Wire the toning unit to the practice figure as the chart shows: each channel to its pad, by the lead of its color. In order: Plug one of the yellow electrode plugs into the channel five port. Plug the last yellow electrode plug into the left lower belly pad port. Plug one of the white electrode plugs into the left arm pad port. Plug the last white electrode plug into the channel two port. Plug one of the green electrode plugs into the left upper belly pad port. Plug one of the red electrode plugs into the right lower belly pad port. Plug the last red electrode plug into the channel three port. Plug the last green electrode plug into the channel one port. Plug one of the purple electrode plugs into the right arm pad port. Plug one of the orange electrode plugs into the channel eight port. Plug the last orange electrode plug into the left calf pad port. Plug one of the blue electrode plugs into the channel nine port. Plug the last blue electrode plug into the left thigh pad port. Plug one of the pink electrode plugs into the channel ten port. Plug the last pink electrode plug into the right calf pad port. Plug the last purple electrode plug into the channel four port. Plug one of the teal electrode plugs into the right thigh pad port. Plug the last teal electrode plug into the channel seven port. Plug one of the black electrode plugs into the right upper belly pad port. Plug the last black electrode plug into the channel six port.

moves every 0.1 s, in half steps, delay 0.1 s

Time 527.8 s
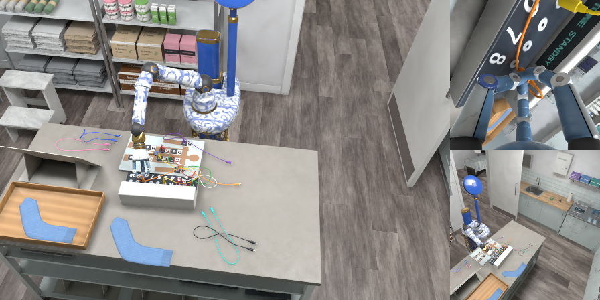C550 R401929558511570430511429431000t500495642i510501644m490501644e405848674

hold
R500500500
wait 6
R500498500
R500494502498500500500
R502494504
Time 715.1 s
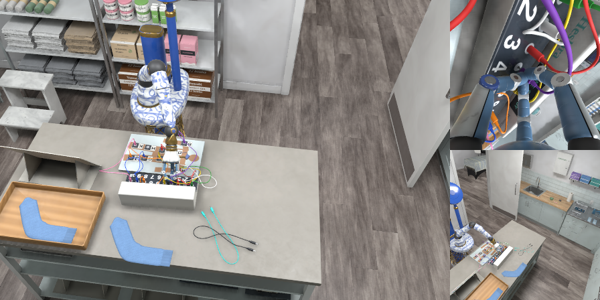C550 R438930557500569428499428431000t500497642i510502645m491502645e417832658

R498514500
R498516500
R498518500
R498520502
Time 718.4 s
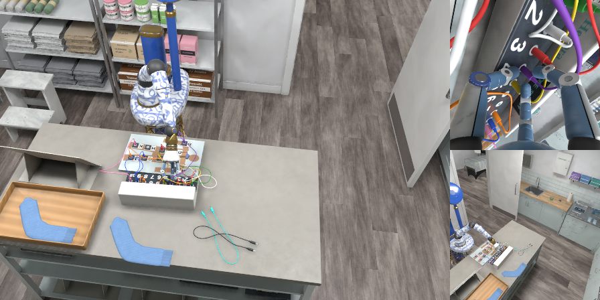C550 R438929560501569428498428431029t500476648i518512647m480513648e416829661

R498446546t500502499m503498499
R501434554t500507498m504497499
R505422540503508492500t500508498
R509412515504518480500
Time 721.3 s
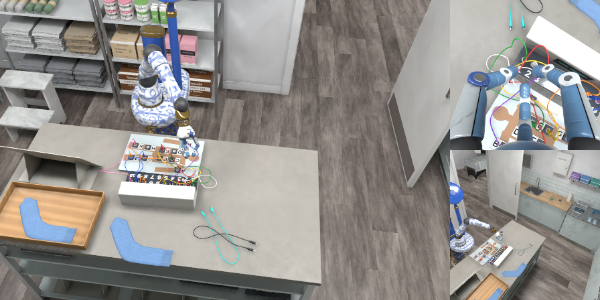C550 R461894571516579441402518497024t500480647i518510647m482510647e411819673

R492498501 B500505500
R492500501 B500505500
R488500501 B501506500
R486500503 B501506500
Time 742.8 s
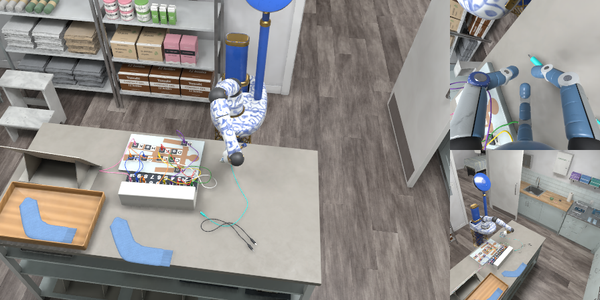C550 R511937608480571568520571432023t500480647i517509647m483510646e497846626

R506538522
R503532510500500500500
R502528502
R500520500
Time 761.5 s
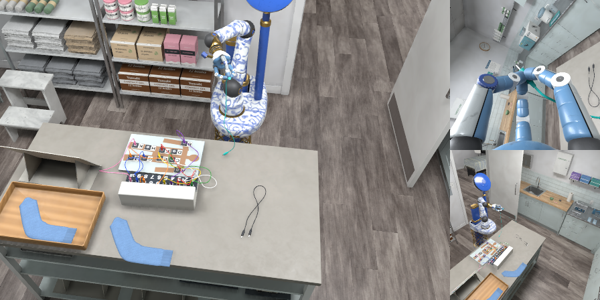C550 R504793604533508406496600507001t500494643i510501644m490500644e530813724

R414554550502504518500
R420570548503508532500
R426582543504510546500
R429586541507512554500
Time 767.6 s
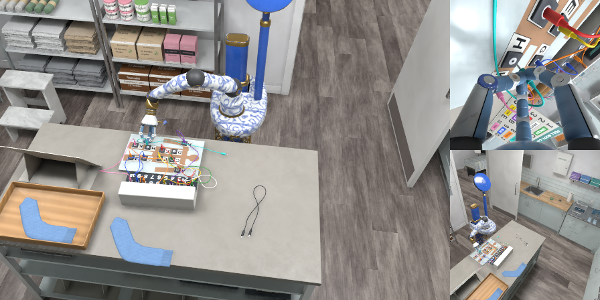C550 R397932624489572431496430428001t500495642i509501644m490500644e466839651

R500506500
R500506500
R500504500
R500504500
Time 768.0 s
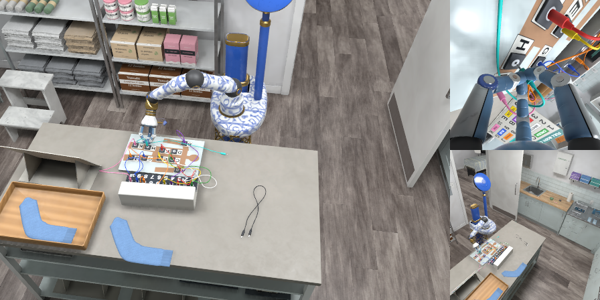C550 R397934625489572432496431428001t500495642i509501644m490500644e466840650

hold
R500502500
hold
hold
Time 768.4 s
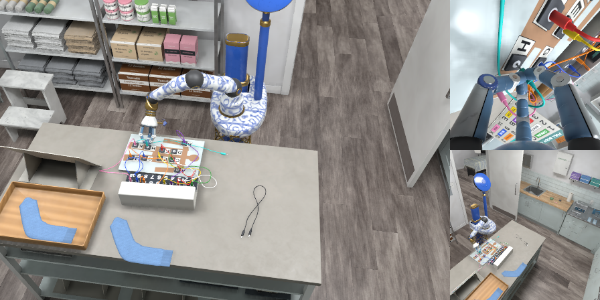C550 R397935625489572432496431428001t500495642i509501644m490500644e465840650

R500502500
hold
hold
R500500500
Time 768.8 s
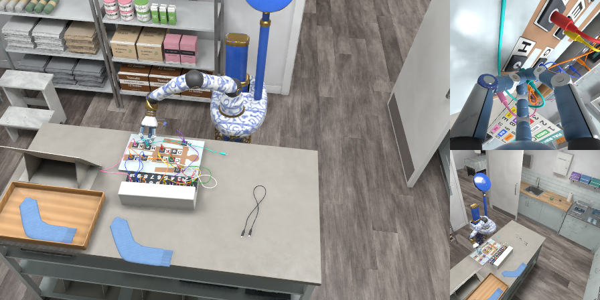C550 R397935625489572432496431428001t500495642i509501644m490500644e465840650

R500502500
hold
R500502500
hold
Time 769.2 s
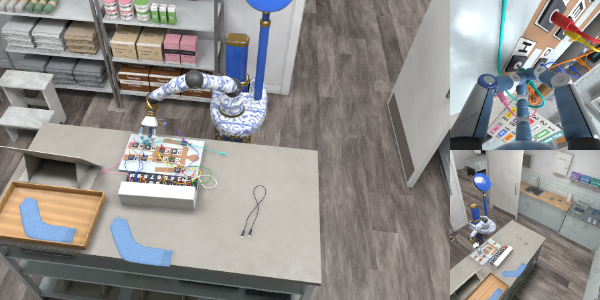C550 R397935625489572432496431428001t500495642i509502644m490500644e465840650

R500500500t500515490
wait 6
R502500500500500502500
hold
hold
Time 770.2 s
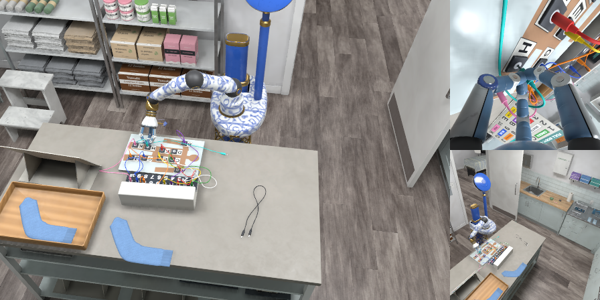C550 R397935625488572432496431428001t500495642i509501644m490500644e465840650

R500502500
hold
R500504500
hold
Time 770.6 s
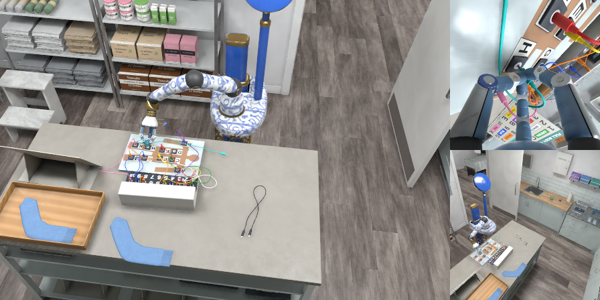C550 R397935625488572432496431428001t500495642i509502644m490500644e465840650

R500500500
hold
hold
hold
hold
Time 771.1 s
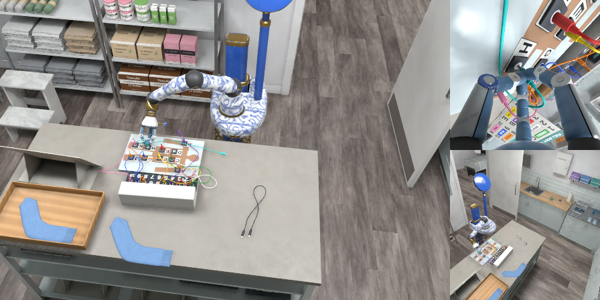C550 R397935625488572432496431428001t500495642i509502644m490500644e465840650

hold
Rt500517488i471487476m530489476
R502504500t500519486i469486473m532487473
R502510500t500520486i468486472m533487472
R500516500i468485472
R500516498t500519486
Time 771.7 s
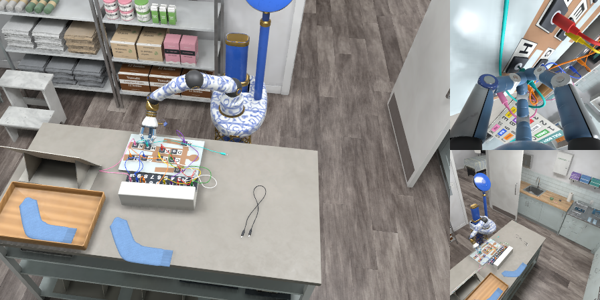C550 R397936625488572432496431428000t500496642i509502644m490500644e465841650

R500514500m533486471
R500516500
R500518500
R500518500t500515488
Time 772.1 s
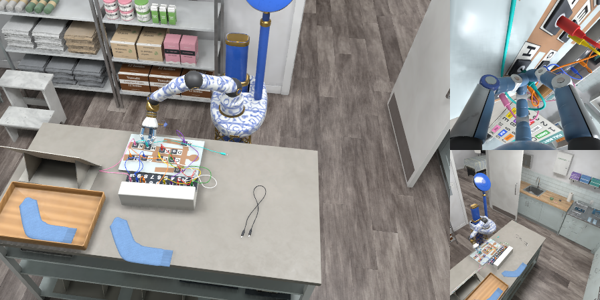C550 R397938625488572431497431428000t500499640i507505644m490498643e464842650

R500518500t500515489m533490473
R500514500
R498510500t500489507i505501503m500509504
Rt500492507m503506504
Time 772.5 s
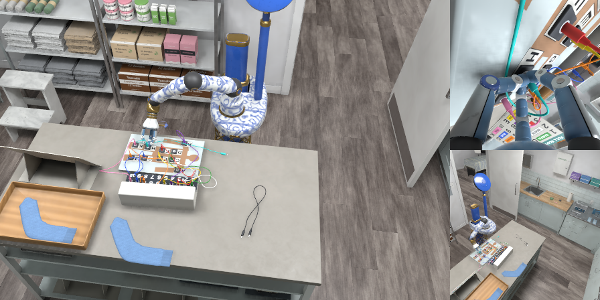C550 R398940625488572431497431428000t500499640i507506644m490498643e463842650

Rt500494506
Rt500498504m506501501
Rt500499503m507499499
R500506496t500506496i483490490m519492488
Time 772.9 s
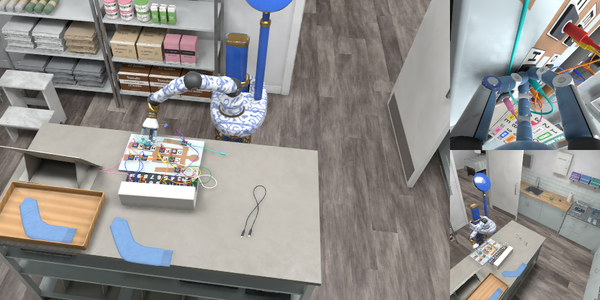C550 R397940626488572432496431428002t500498644i512507647m490503648e463842650

Rt500517487i470483477m532484474
Rt500524481i464479467m539480462
R500500500500500500500t500522482
Rt500521483
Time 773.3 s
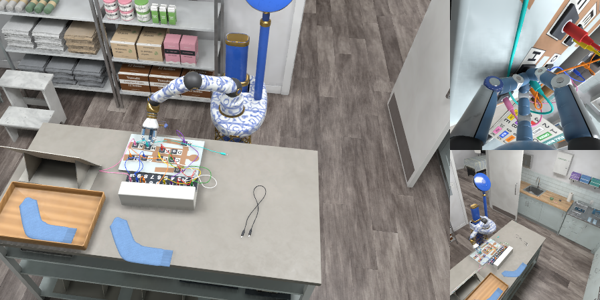C550 R397940626488572432497431428000t500501642i509504646m491502647e463842650

Ri465481467m538481464
hold
R500500500
hold
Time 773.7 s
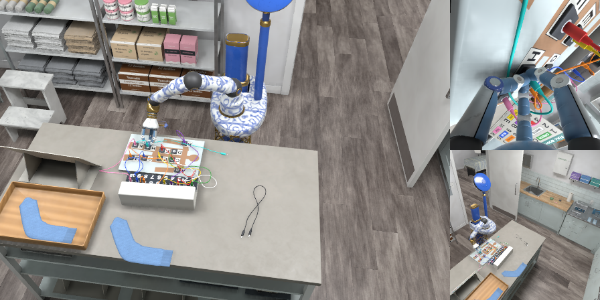C550 R397940626488572431497431428000t500501642i509504646m491502647e463842650

hold
Rt500520483i466482467m537482464
hold
Rt500516485i469483471m534484468
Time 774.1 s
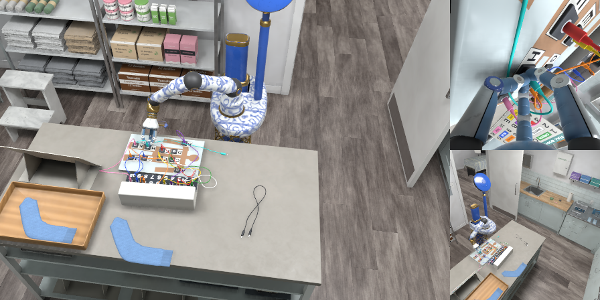C550 R397940626488572432497431428000t500501642i509504646m491502647e463842650

R500504500t500503494i483491486m519492484
Rt500485502i503503499m498505498
R500504500t500478504i512509502m488511502
Rt500480505m488511503
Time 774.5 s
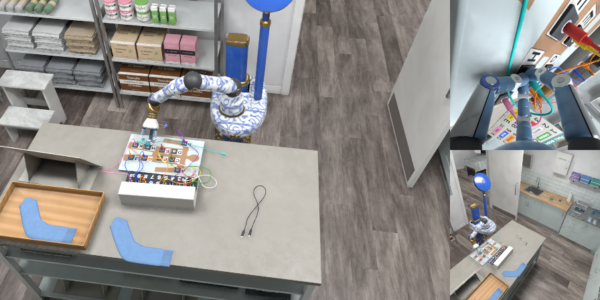C550 R397940626488572431497431428002t500495640i510505644m490503645e463842650

Rt500481507
Rt500482508i503502501m497502501
Rt500480509
R500502498500502498500t500478510i499499500m501499500
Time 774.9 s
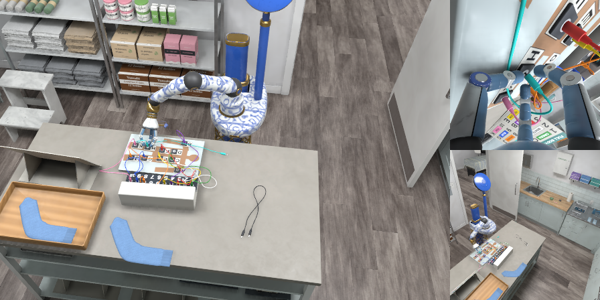C550 R397939626488572431497431428023t500489640i520513647m479512648e463842650

R498494498500504496500t500477510m501499499
R498486496498504496500t500476509m501499499
R498482496498504496500t500478507
R498480498497506494500t500481505
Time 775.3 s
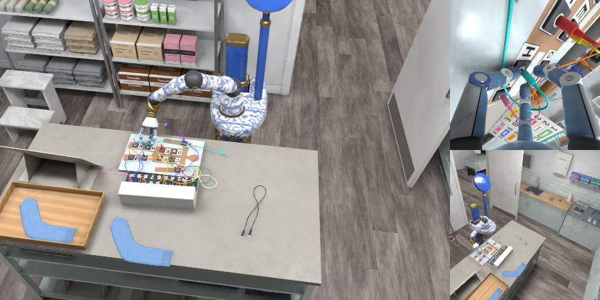C550 R397936625488571431493430429028t500479647i519512647m481511647e465840651

R498478498497506494500i499499499m501499499
R498478498498504496500t500504499m501500500
Rt500514497
Rt500514496
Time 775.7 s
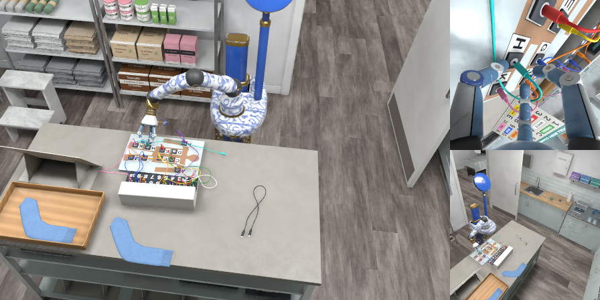C550 R397932625488571430488429430034t500468650i518511646m482511647e466838652

hold
hold
R500500496507508491500
R497502494516518480500
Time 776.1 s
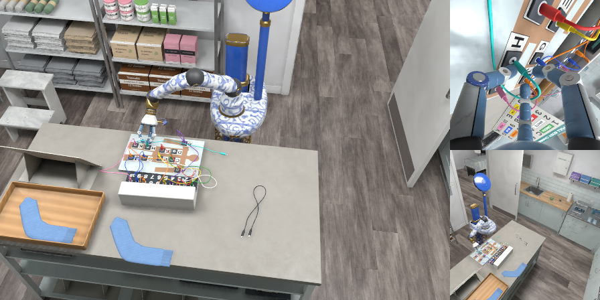C550 R397932625488571431486430430027t500478647i518511646m482511647e467838651

R499500494520522478500
R499498494520522480500
R497496494520522480500
R497496494520524480500
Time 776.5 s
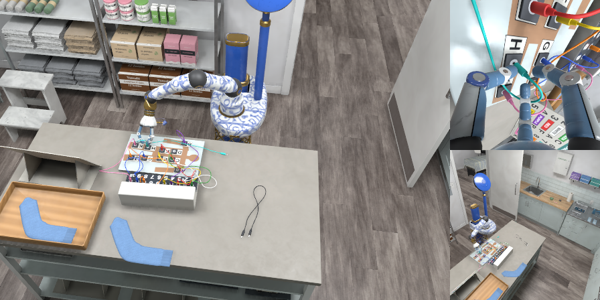C550 R396932624490582444464445425026t500478647i518511646m482511647e471838647

R500496496520524482500e519514470
R500498496521524484500
R499500494521524484500
R497498494521526486500
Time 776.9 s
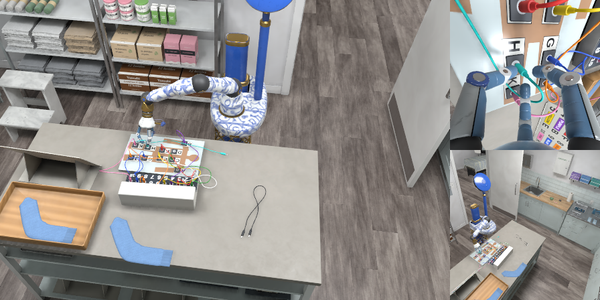C550 R396932623493591459444463426026t500478647i518511646m482511647e474842641

R499498494519526488500
R499500494519526488500
R497500494521526488500
R497502494521526490500
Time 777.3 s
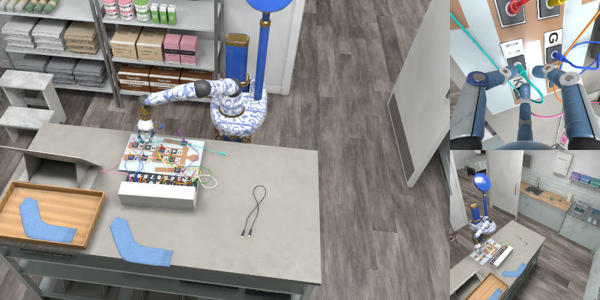C550 R396931623496597475426480435026t500478647i518511646m482511647e475847636

R500502496521528492500
R500500496521528492500
R499500494522528494500
R498502496520526494500e498538480
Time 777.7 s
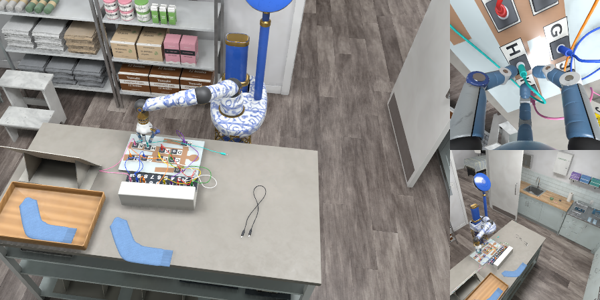C550 R395932622499600492413495451026t500478647i518511646m482511647e475853631

R500502498512514497500
R500502498504504500500
hold
hold
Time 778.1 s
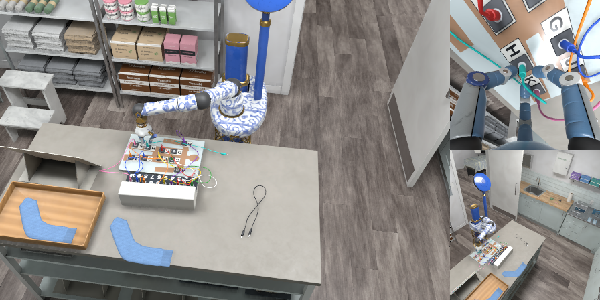C550 R395932622500600500409500459026t500478647i518511646m482511647e475857629

R500498504t500504500i498499501m503498500
R503498508t500506500i497498501m505497500
R503498506t500506500i496497500m505497500
Rt500506500i495497500m505497500
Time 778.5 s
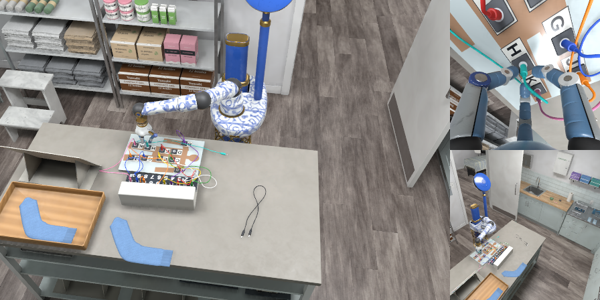C550 R396932623500600500409500459020t500483647i516510647m485509647e476856629

Rt500506500i495497500m505497500
Rt500506500i495497500m505497500
Rt500506499i495497499m505497499
Rt500502499i494497499m505496499
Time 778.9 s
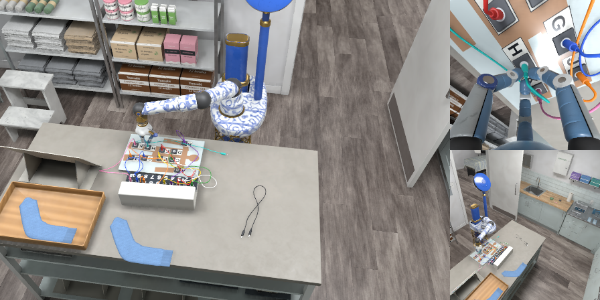C550 R396932623500600500409500459007t500490647i511507647m491506647e476856629

Rt500500499i499499499m505497499
Rt500507497i492494495m507496496
Rt500520488i477486482m522488483
Rt500526484i470483475m527485476
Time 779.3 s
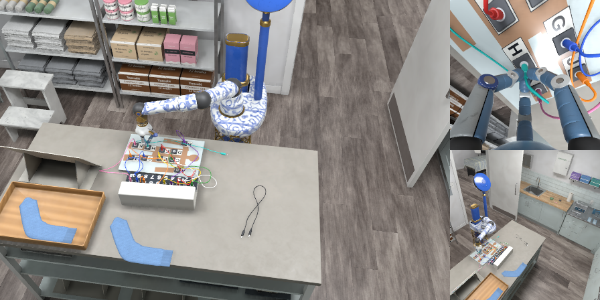C550 R396932623500600500409500459002t500491647i510506647m494503646e476856629

Rt500524484m527485476
Ri471482476
Rt500522485
hold
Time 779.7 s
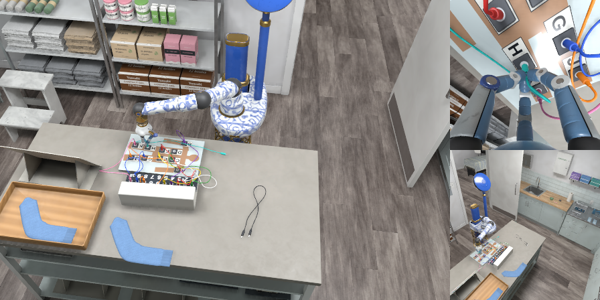C550 R396932623500600500409500459000t500493646i509507646m495503645e476856629

hold
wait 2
R500498500
hold
hold
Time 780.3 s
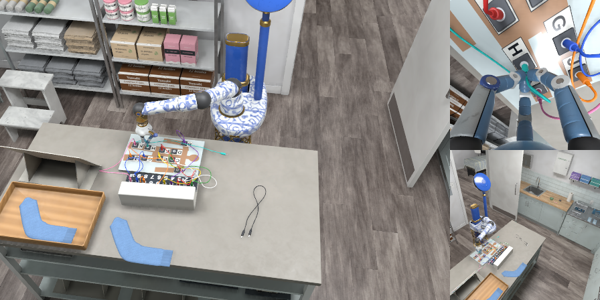C550 R396932623500600500409500459000t500493645i509507646m495503645e476856629

hold
hold
R502502500
R502506502500498498500
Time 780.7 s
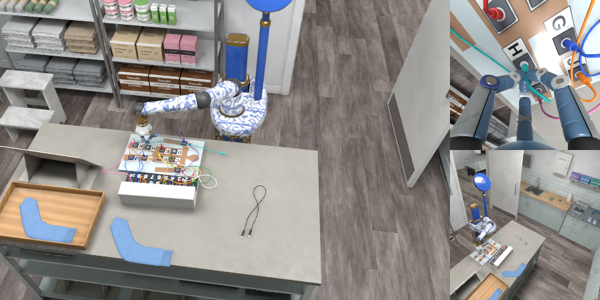C550 R396932623500600500409500459000t500493645i509507646m495503645e476856629

R502508502t500523484i470481473m527484475
R502512500500500500500t500526481i467479469m530483471
R502514500t500529478i464477464m533481466
R502516500t500530477i463477462m534480464
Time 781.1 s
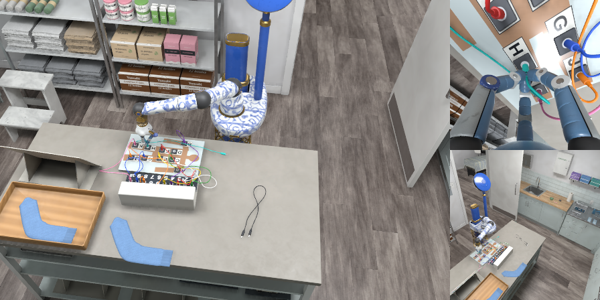C550 R396932623500600500409500458000t500494645i509507646m496503645e476856629

R502518500
R502520500500500500500
R502522498
R502524498
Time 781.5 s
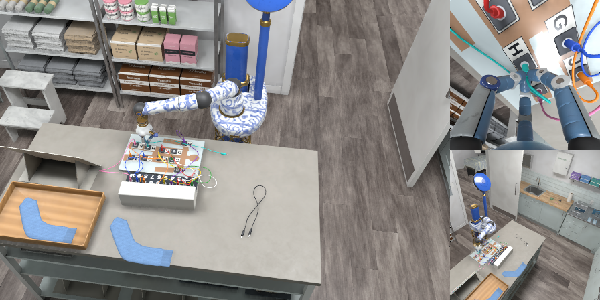C550 R396933623498600499409498458000t500494645i509507646m496503645e476856629

hold
hold
R504518500
R504514502
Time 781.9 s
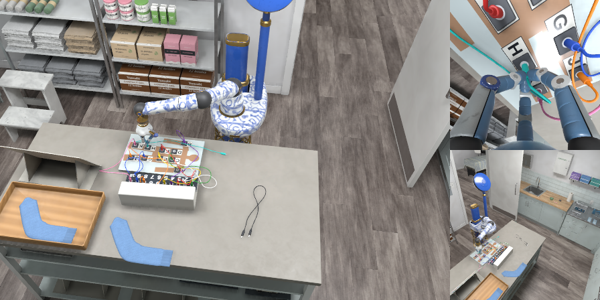C550 R396933623498600499409498458000t500494645i509507646m496503645e476856629

R504514504
R507514505
hold
R502516504
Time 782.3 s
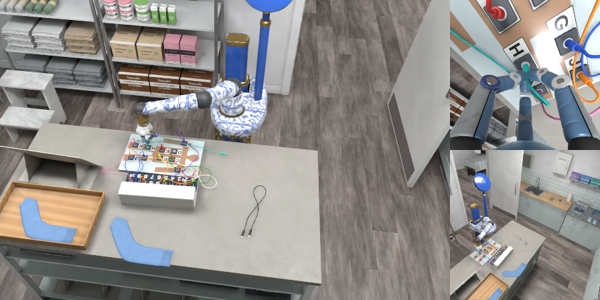C550 R396933624499600499409498458000t500494645i509507646m496503645e477855629

R502520502
R502522502
R502520502
R502522502
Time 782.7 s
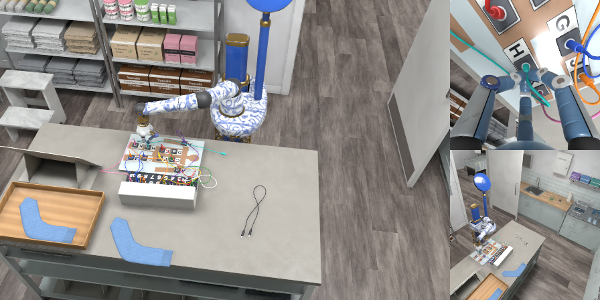C550 R396934624498600498409498458000t500495645i510507647m497503644e476856629

R502524502
hold
hold
R504514502502500500500t500525481i464478466m529482470
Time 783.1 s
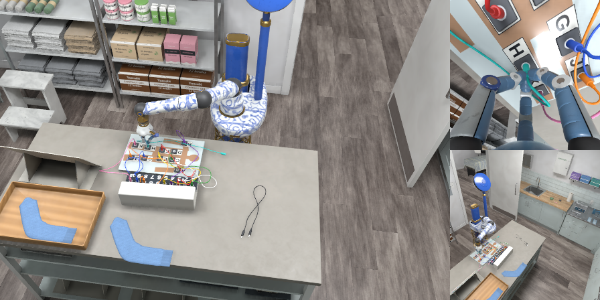C550 R396934624498600498409498458000t500495645i510507647m498503644e476855629

R504506504500500502500t500514491i476485483m516489486
R504502504t500494500i498497497m495501499
R502498502t500493502i501499500m492503502
R502492500t500487502i507501500m486507503
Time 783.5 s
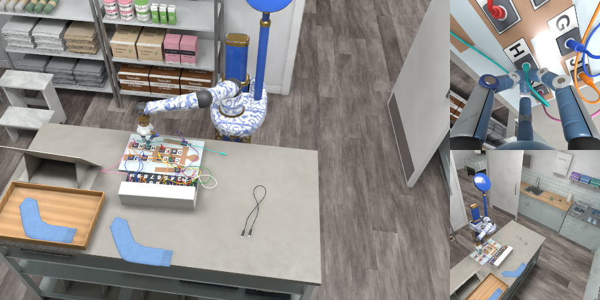C550 R396933624497600497409496458004t500490645i510508646m494503644e477854629

R502484500t500486502i509503500m486508503
R500474500t500492500i508503499m492505501
R500462500t500498500i503502500m497502500
R500448500t500502500e507486505
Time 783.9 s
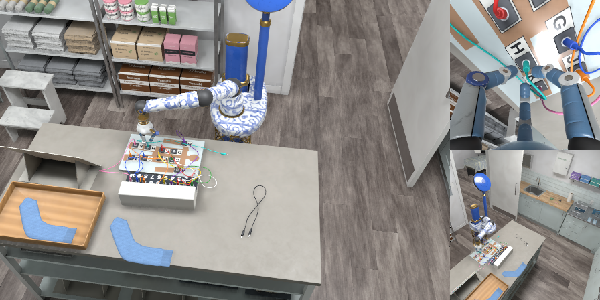C550 R397928624497600498409497458026t500479647i519510646m482510647e478852630

R504438502498500500500i499500501
R524438502492502499500
R551440505488508497500
R581456507485514487500e558444517
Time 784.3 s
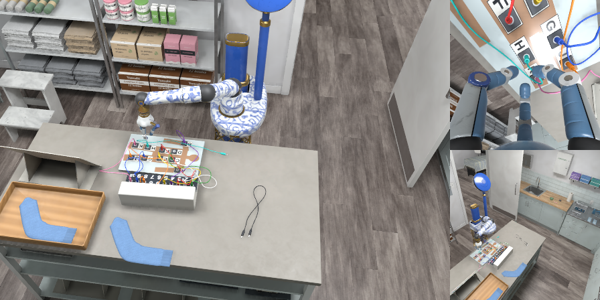C550 R402914625498600492408495461024t500480647i518510647m482510646e484843633

R603476509482520480500e560448519
R611492510485522471500e556456519
R615504509489522467500e544464518
R615512507491522463500e538472517
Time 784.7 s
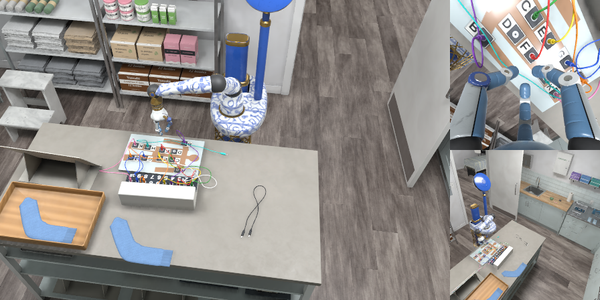C550 R427911626514597479403509476024t500480647i518510647m482510646e497832638

R615516507492522461500e532478515
R613516510496522460500e529482513
R615518509500520460500e527484512
R615520507504516459500e523490506
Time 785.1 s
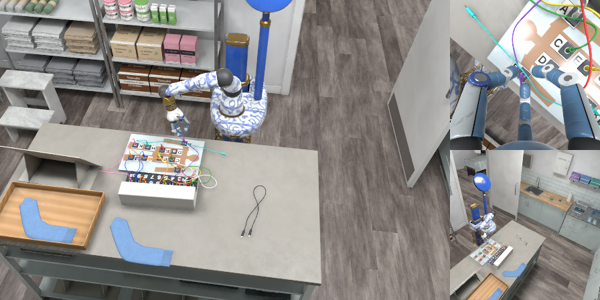C550 R453915628536589471407535491024t500480647i518510647m482510646e505827641

R613522508508512459500e520498498
R611532506512508461500e519510488
R609540506519504464500e518520476
R597550505525498468500e517532462
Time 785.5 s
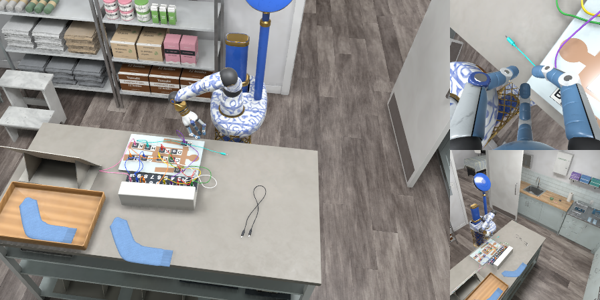C550 R478921629558578475420560502024t500480647i518510647m482510646e510828639

R583556504528492473500e514544455
R562552502520492482500e512540461
R542542502511496491500e510528473
R522524502506498495500
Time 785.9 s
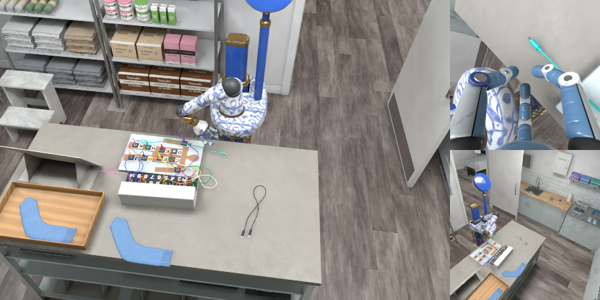C550 R493932630569572490429570509024t500480647i518510647m482510646e513836631

hold
hold
hold
R520508474500506500500
R540518450500514500500
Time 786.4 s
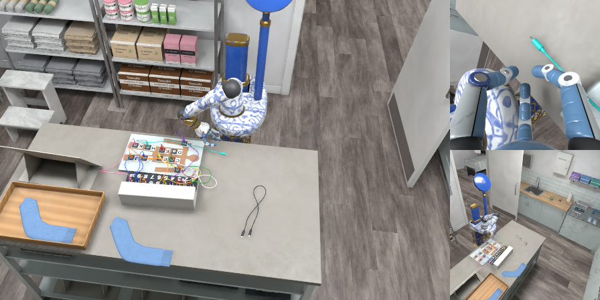C550 R494933629570571490430570509024t500480647i518510647m482510646e514837630

R542528452500514500500
R531536465500512500500
R516536480500508500500e510524481
R505532491e502526482
